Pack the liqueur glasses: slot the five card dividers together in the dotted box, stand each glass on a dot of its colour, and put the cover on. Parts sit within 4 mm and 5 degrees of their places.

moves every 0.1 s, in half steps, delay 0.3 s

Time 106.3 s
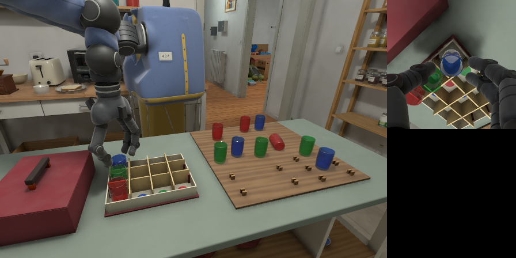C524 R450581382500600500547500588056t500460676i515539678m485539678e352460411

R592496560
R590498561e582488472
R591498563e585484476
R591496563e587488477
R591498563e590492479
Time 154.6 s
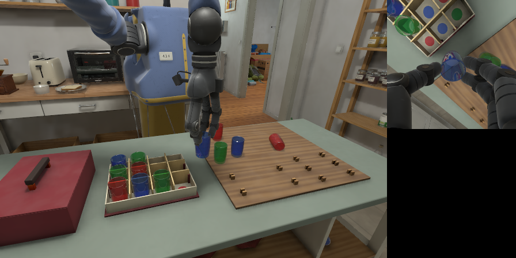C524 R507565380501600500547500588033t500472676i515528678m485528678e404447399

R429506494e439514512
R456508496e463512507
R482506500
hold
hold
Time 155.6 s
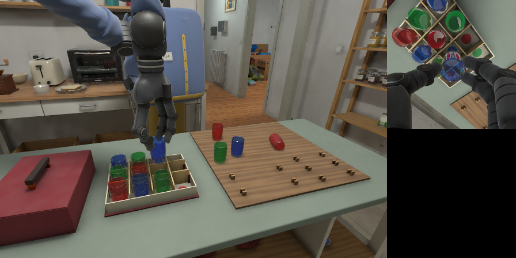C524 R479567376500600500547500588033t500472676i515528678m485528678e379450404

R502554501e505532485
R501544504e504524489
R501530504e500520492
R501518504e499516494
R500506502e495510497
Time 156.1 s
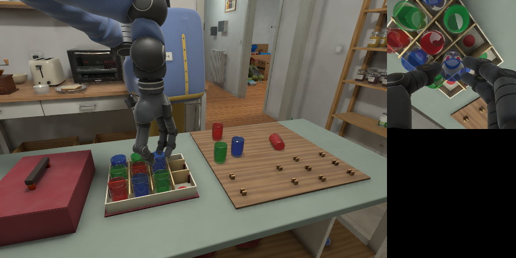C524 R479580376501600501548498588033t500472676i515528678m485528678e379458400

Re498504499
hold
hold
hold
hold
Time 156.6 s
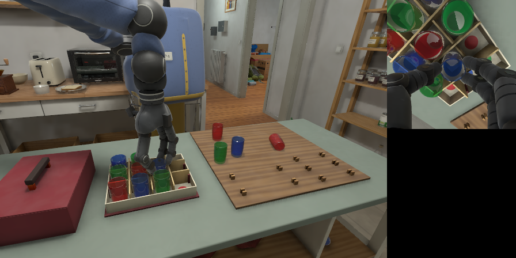C524 R479585376501600501548498588033t500472676i515528678m485528678e379460399

R503496503
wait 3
R500498502t500505499i500496499m500496499
Rt500501500i500499500m500499500
Rt500498500i500502500m500502500
Rt500497500i500503500m500503500
Rt500496500i500504500m500504500
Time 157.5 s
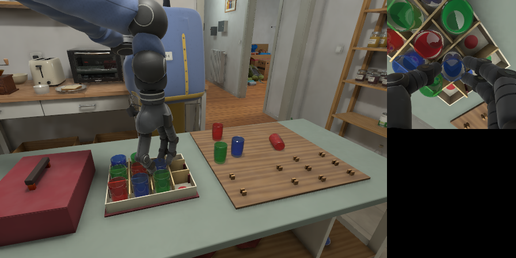C524 R479585376501600501548499588035t500471677i515529679m485528678e380460399

Rt500493500i500507500m500507500
Ri500505500m500505500
R503492503m500504500
R503478505t500490500i500510500m500510500
R510460516
R528448541t500492500
R546450563e528472504
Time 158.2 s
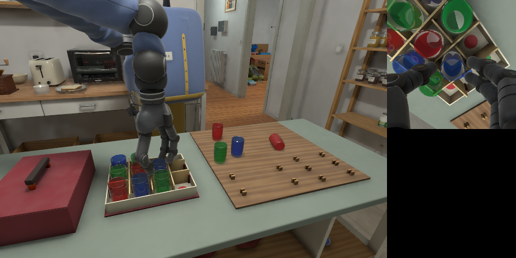C524 R479585376501600501548498588050t500463677i515536679m485536678e380460399

R560470578e543474498
R565488585e553486491
R563498586e559494488
R561500586500498500500e561496488
R564498588e565496489
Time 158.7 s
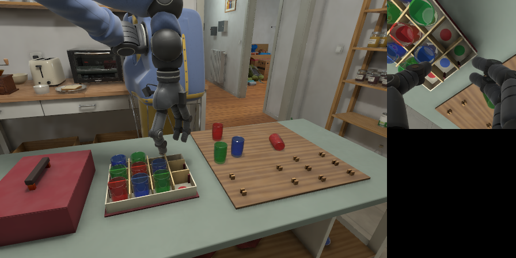C524 R490574390501600500548499588067t500454677i515544678m485544678e386453400

R564498590e570494492
R564498588e577494494
R566498587e579496496
R564498588e582498499
R564498588e585498503
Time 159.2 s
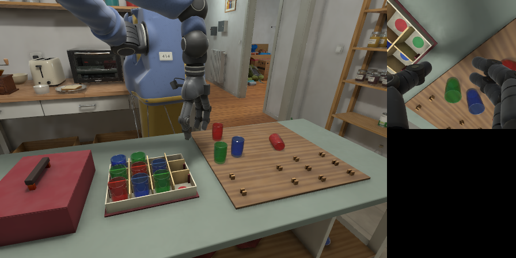C524 R507575414501600500547500588067t500454677i515544678m485544678e405449398

R563500586500500500500
R558504579
R540508558
R523508536
R510504516
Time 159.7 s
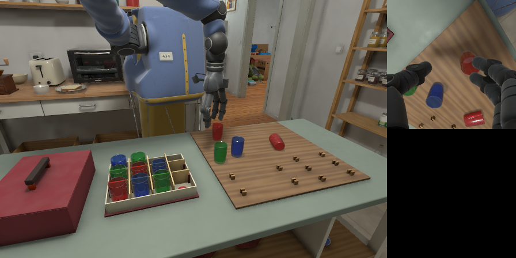C524 R524575437500600499547501588067t500454677i515544678m485544678e430447399

R503500505
hold
hold
R502516501t500506500i500494500m500494500
R504532499500500502500t500512500i500488500m500488500e510520491
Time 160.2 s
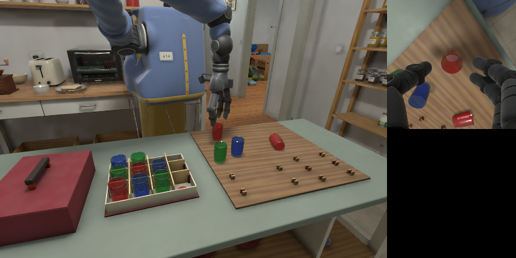C524 R528577443500600500547500588067t500454677i515544678m485544678e440448399

R503534497t500512500i500488500m500488500
R502526501500500500500t500512500i500487500m500488500
R499514504t500513500i500487500m500488500
R499502502t500508500i500492500m500492500
Rt500503499i500498499m500499500
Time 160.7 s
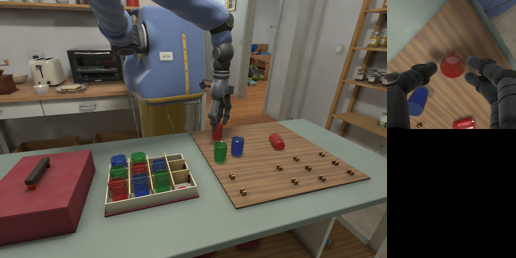C524 R529583443499600500547500588046t500465677i515534679m485534678e442451398

Rt500506497i500495497m500497498
Rt500510496i500492497m500495498
Rt500509497m500494498
Rt500510497i500490498m500493498
hold
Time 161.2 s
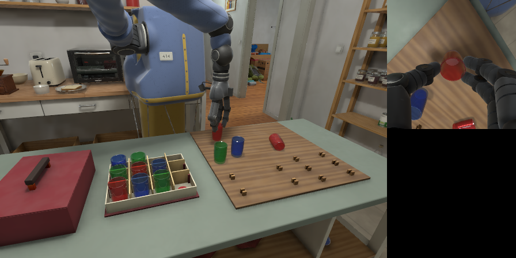C524 R529584443500600500547500588035t500471677i515529678m485528678e442453398

R500494502
R500480502
R500460502
R493434496e466460512
R482416486e444450515
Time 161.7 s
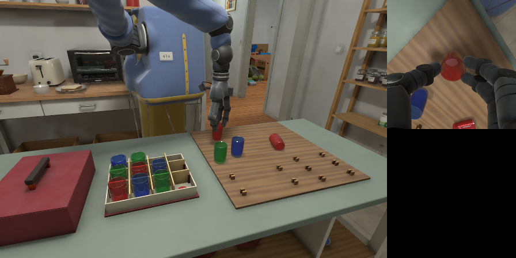C524 R529583443500600500547500588034t500471676i515528678m485528678e442452398

R461424464e420460511
R442448444e404480504
R430474430e399498499
R428492429e401510497
R428498429e405514500
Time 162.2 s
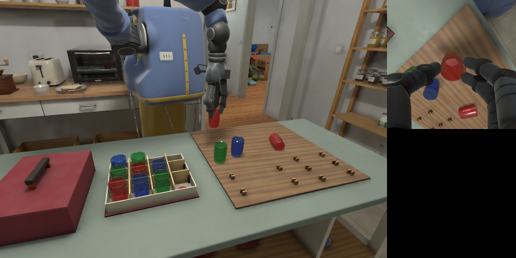C524 R522566436500600500547500588034t500471676i515528678m485528678e430442401

R426496429e408514503
R426496429e409514505
R426496429e414516508
R426498429e416516512
R426498429
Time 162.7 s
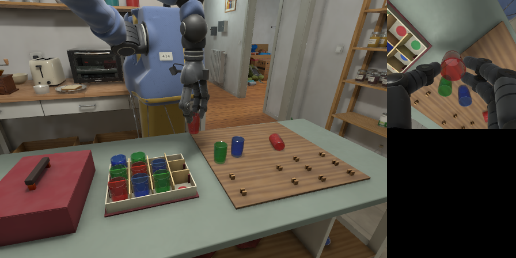C524 R502564416500600501547499588034t500471676i515528678m485527678e403444401

R428498429
R433500434
R449504450e455516509
R468508470e475510506
R487504489
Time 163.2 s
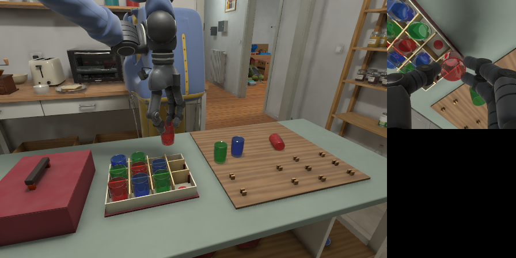C524 R482565396501600501547499588034t500471676i515528678m485527678e379448404

hold
hold
R501498504
hold
hold
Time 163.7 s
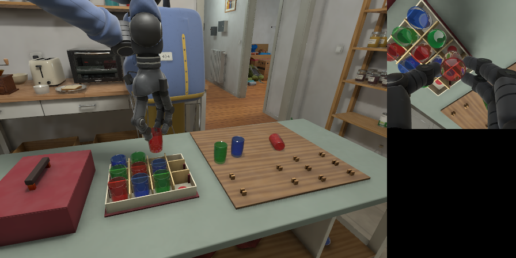C524 R475566390500600500547499588034t500471676i515528678m485527678e372451406

R502514501
R502532501500500502500
R502550501
R502558501e510530483
R500556502500500500500
R500546502
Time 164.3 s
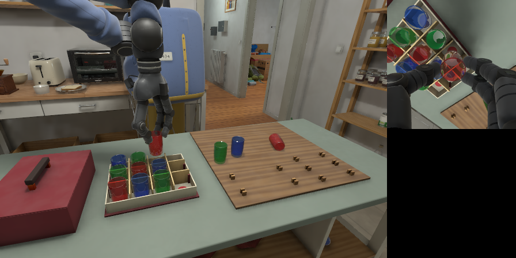C524 R475570390500600501547500588034t500471676i515528678m485527678e374453404

R499532504
R501518504
hold
R502500501
hold
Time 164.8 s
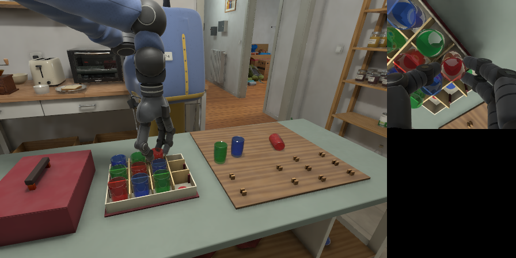C524 R475585389499600501547500588034t500471676i515528678m485527678e376459401

Rt500509498m500494499
Rt500507498i500493498m500495499
Rt500502500i500498500m500498500
R500496502t500499500i500501500m500501500
Rt500498500i500502500m500502500
Rt500497500i500503500m500504500
R501498504t500496500i500504500m500505500
Rt500495500i500506500m500506500
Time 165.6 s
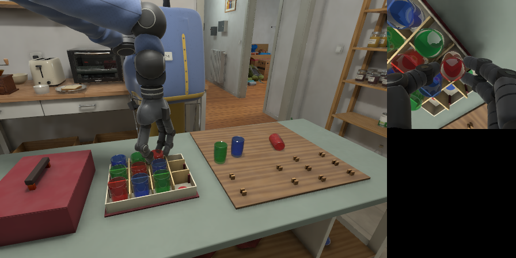C524 R475585389499600501547500588036t500470677i515529679m485528678e376460400

hold
Ri500502500
R502490501t500495500i500505500m500505500
R503472503t500488499i500511499m500512500
R517460510500504498500m500511500
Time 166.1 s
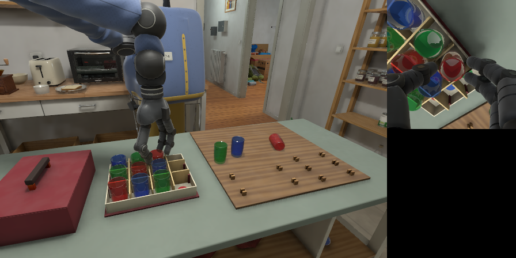C524 R475586390499600501547500588049t500464677i515536679m485535678e376460400

R549460525497512495500t500492500e520482499
R579468539494520491500i500503500e541482492
R595484547491524488500e552492486
R598496551490528486500e557502482
R598498549488528484500e568502484
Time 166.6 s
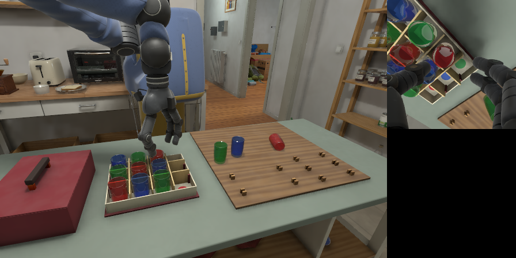C524 R483578393502600499553500585071t500452676i515546678m485546678e378457401

R600498550488528484500e578500484
R601498552489530486500e593496486
R600498550487530487500e609492491
R600498550485528487500e620492496
R600498550485528487500e632490504
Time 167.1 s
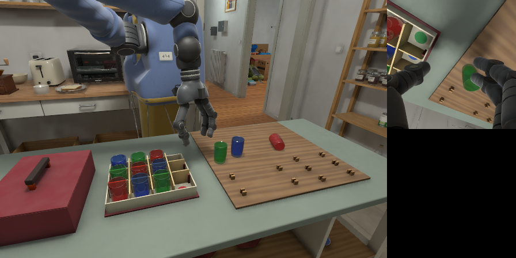C524 R509577405512598487573500568072t500452677i515547678m485546678e398454397

R596500551485528489500e641488512
R594498550484526492500e644498517
R593498546484526492500e643510522
R589498545484526493500e644506534
R586498543484524493500e643496548
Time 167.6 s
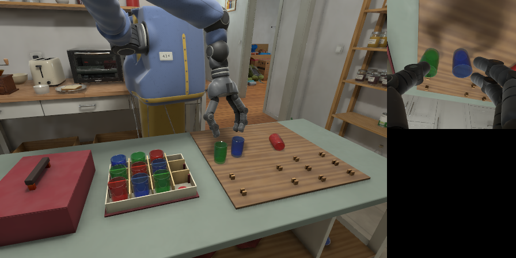C524 R536577418516594469589500545072t500452677i515547678m485546678e435449398

R584498544485524495500e641496559
R584498544485524495500e639500566
R584500544485524497500e634504573
R584500542485524497500e630508580
R581502540485522497500e624506592
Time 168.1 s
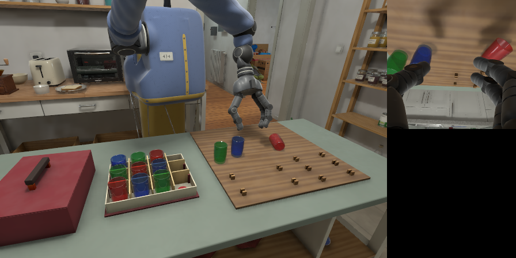C524 R560577429511588453597500522072t500452677i515547678m485546678e475449410

R579506539485520497500e617498602
R561514531487516499500e592494593
R535526518e560490570
R512524507e527492535
R500510502e506496509
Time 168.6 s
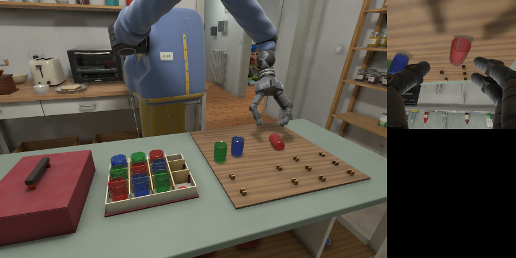C524 R582579439500581441600500501072t500452677i515547678m485546678e510449434

hold
hold
hold
hold
hold
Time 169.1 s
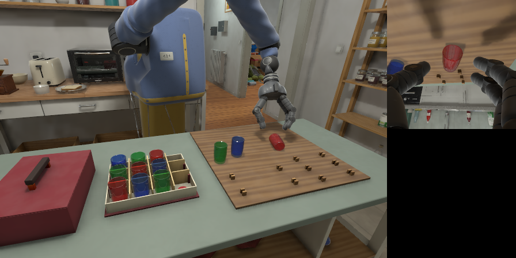C524 R585583440500580439600500499072t500452677i515547678m485546678e518447445

hold
R498498500
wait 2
R498500500
R498508492500502500500
R500518484500506500500
R499526478500506500500e509512502
R498530476500504500500e507508503
R499526480e505516495
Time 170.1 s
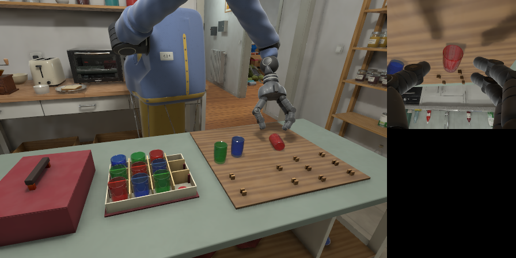C524 R585584439499580440600500499072t500452677i515547678m485546678e518447444

R498524482e501522487
R498522482e499520486
R496520484e499518488
R498510492
hold
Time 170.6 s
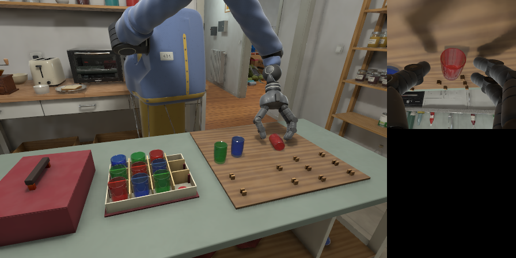C524 R585592433497580440600500495072t500452677i515547678m485546678e520451443

hold
Rt500504500i500496500m500496500
Rt500512500i500488500m500488500
Rt500512500
Rt500512500i500488500m500488500
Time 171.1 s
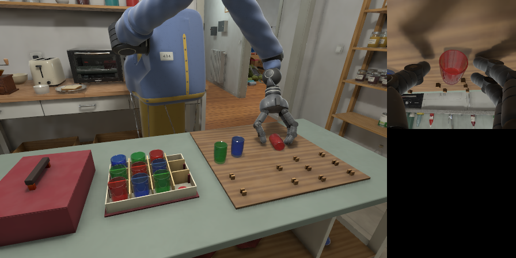C524 R585594431498580440600500496072t500452677i515546678m485546678e519453442

Rt500512500i500488500m500488500
Rt500513500i500488500m500488500
Rt500511500i500488500m500489500
Rt500500499i500487500m500500499
Rt500498499i500487499m500500499
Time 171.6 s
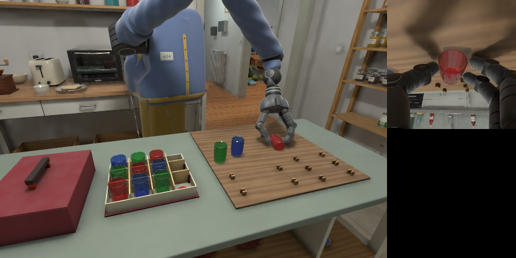C524 R585594431498580440600499496043t500469677i515539678m485530678e519453442

Rt500506498i500498499m500495499
Rt500512497i500496498m500492498
Rt500516496i500493498m500489498
Rt500515496i500491498m500488497
Rt500513496
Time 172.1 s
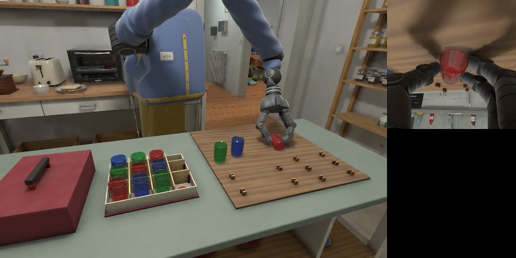C524 R585594431498580440600499496035t500472677i515532679m485528678e519453442

Ri500490497m500487496
hold
hold
R499484502
R499466502
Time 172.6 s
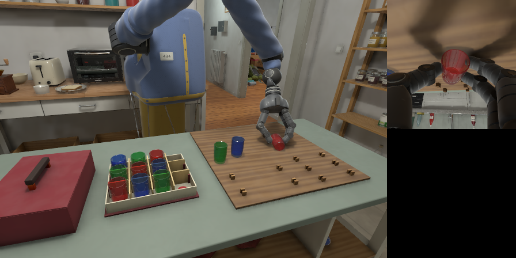C524 R585594431498580440600500496033t500474677i515532678m485528678e519453442

R499458502506502501500t500511497i500492498m500489497
R498462500512502499500t500509498i500494499m500490498
R497470497522500499500t500510497i500493499m500489497
R498478499531500499500t500512496i500492498m500488497e434494438
R499482496536500498500t500514495i500491498m500487496e429500435
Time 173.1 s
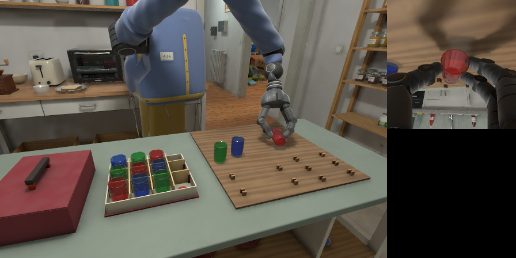C524 R585588431497582442600500495033t500474677i515532678m485528678e517450441

R499482496536500498500
R499482496536500498500t500513496
R500482498536500498500
R500484498538500497500
R501484496538500497500
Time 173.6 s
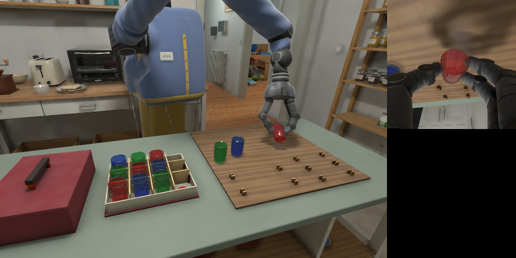C524 R585583430498595468600500495033t500474677i515532678m485528678e500447426

R501486494537500499500
R500484492537500499500e460534462
R500486492536500498500e461536464
R502488489536500498500e465540467
R499494488536500498500e474548469
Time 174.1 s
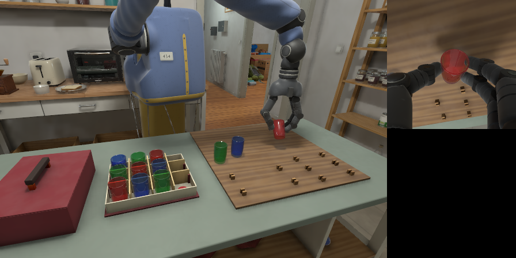C524 R585579430500600502600500495033t500474677i515532678m485528678e485454412

R501500487536500498500e481552472
R502506489536500498500e490556476
R502510491536500498500e497558480
R501514494536500498500e500558484
R501514496534502498500
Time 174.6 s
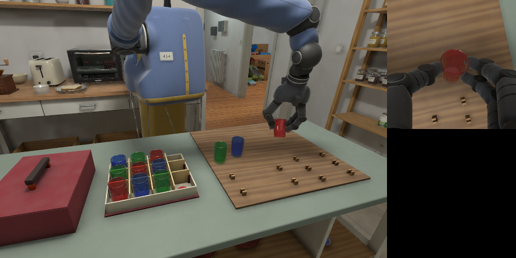C524 R584578427502593536600500496033t500474677i515532678m485528678e476465404

R501514498535502500500
R500516498537500499500
R500516500536500498500
R500516500533500498500
R500520502520500499500
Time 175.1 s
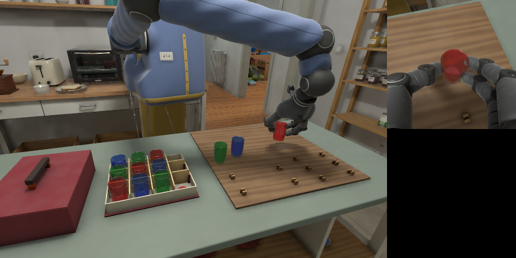C524 R585582426503576565600500495033t500474677i515532678m485528678e475479399

R501522504
R501514504t500509497i500495499m500489497
R501502504
hold
hold
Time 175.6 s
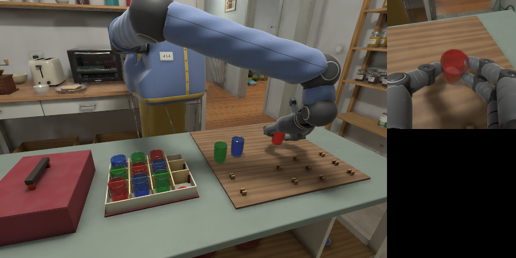C524 R585587425504561579600500495033t500474677i515532678m485528678e479491399

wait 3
R501498504
hold
hold
R501500504
R501504504497500497500
R501506504495500495500
R499508502497500497500
R500508502
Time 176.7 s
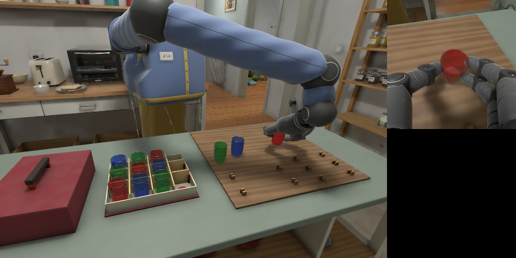C524 R585587426504562579600500495034t500473677i515532678m485528678e479491399

R500508502
R501508504
R501508504
R500496502t500510497
Rt500511497i500494499m500489497
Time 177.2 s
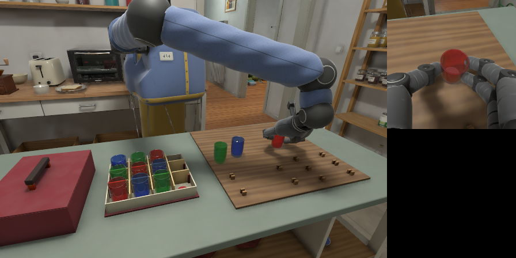C524 R585590426505563577600498495034t500473677i515532678m485528678e477493398

hold
hold
hold
hold
Rt500508498i500496499m500491498
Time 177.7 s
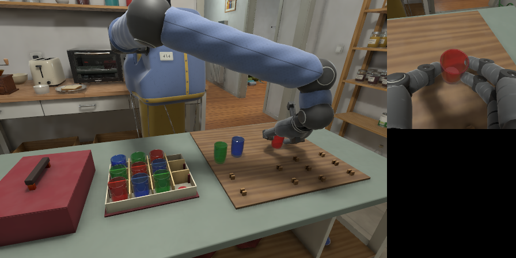C524 R585590426505563577600498495034t500473677i515531678m485527678e477494398

Rt500503499i500499499m500497499
Rt500499500i500501500m500501500
Rt500498500i500502500m500502500
Rt500497500i500503500m500503500
Rt500496500i500505500m500504500
Rt500487499i500512500m500511500
Rt500484499i500513500m500514500
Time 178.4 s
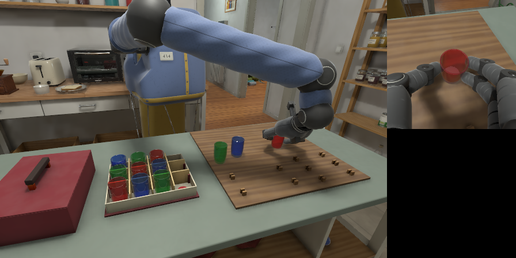C524 R585590426505563577600498495037t500471677i515533678m485529678e477493398

Ri500508500
Ri500502500
Rt500498500
hold
hold
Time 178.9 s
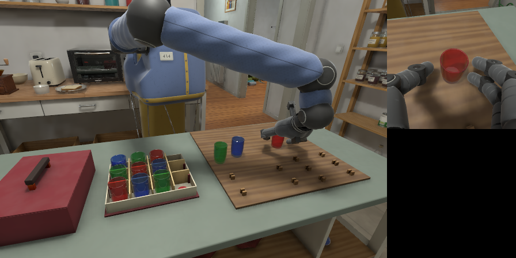C524 R585590426505563577600498495065t500456676i515545678m485542678e477493398

hold
R501482504
R501462504
R499444502
R499438502498498500500
R501450504494492499500
R504474507488484501500
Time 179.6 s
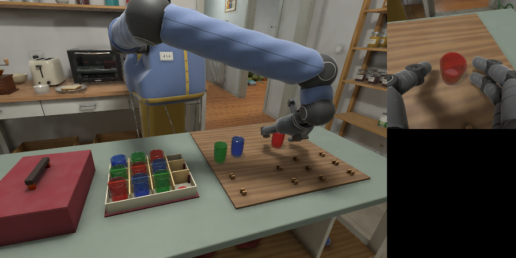C524 R585586426506563577600497495068t500454676i515545678m485544678e477491398

R504488507482476500500
R506490507477472499500
R503488505477472499500
R501490504477472499500
R501490504477472497500
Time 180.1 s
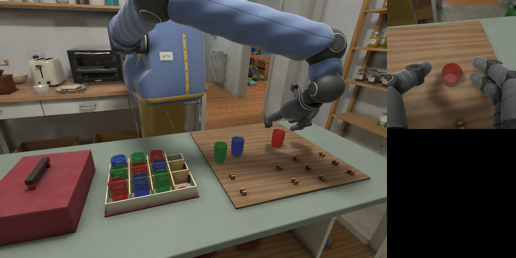C524 R585577426498570572600497506068t500454676i515545678m485544678e483477404

R501490506476472495500
R500492510478472493500
R500494510478472493500e524450542
R503494512478472493500
R503494512479472491500
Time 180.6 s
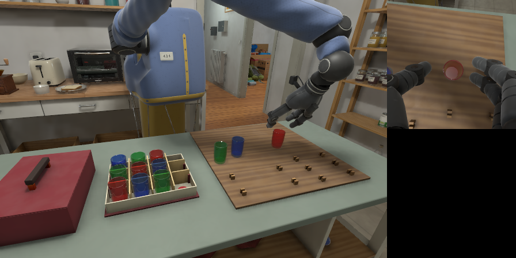C524 R585574426484583553595498533068t500454676i515545678m485544678e496459417

R503498512481474488500
R500500510481474488500
R500500508481472488500
R500500508482472486500
R499502506482472484500
